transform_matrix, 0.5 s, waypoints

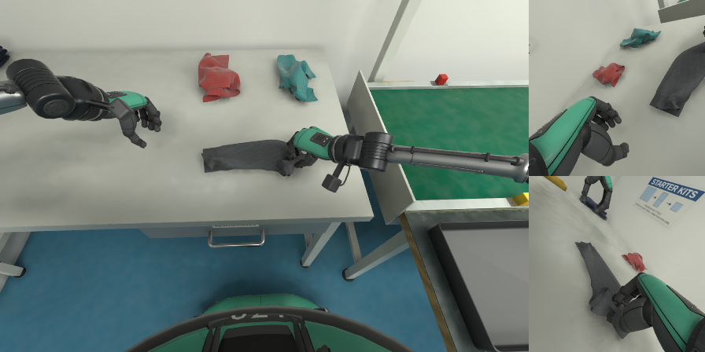R 485 -103 803, 21 22 -95, 67 68 31, 7, tips 15 33 126, 21 56 127, 3 53 127, -13 47 122, -28 49 109. L 507 242 895, 0 0 -100, -94 34 0, 36, tips 15 -21 124, 21 -72 125, 4 -73 125, -12 -73 122, -28 -75 109. Base. Head -3 52. Camera 116 -4 1308, 54 -3 -84, -5 -100 1
right matrix: -0.711 0.670 0.214 0.485 0.703 0.676 0.223 -0.103 0.005 0.309 -0.951 0.803; gripper: 0.007; thumb: 0.015 0.033 0.126; index: 0.021 0.056 0.127; middle: 0.003 0.053 0.127; ring: -0.013 0.047 0.122; little: -0.028 0.049 0.109
left matrix: -0.340 -0.940 -0.001 0.507 -0.940 0.340 0.001 0.242 0.000 0.001 -1.000 0.895; gripper: 0.036; thumb: 0.015 -0.021 0.124; index: 0.021 -0.072 0.125; middle: 0.004 -0.073 0.125; ring: -0.012 -0.073 0.122; little: -0.028 -0.075 0.109
base: 0.000 0.000 0.000
head: -0.051 0.901

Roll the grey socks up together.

right matrix: -0.728 0.663 0.176 0.486 0.686 0.702 0.190 -0.101 0.003 0.259 -0.966 0.805; gripper: 0.000; thumb: 0.019 0.072 0.108; index: 0.019 0.034 0.117; middle: 0.004 0.042 0.121; ring: -0.012 0.047 0.121; little: -0.028 0.050 0.109
left matrix: -0.337 -0.942 -0.001 0.506 -0.942 0.337 0.001 0.247 -0.001 0.002 -1.000 0.896; gripper: 0.037; thumb: 0.015 -0.021 0.125; index: 0.021 -0.073 0.125; middle: 0.004 -0.072 0.125
head: -0.053 0.901
